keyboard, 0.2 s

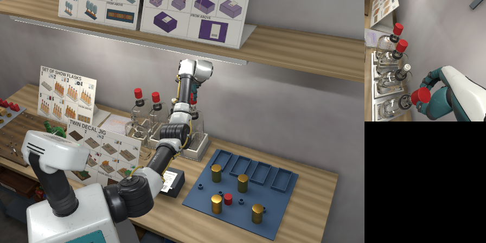R -32 981 1331, 0 100 0, -38 0 92, 28, tips 15 25 124, 24 67 125, 7 68 125, -10 43 56, -22 42 51. Base. Camera 1328, -5 65 76, 100 8 0

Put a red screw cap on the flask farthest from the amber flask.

> d1 f13 x15
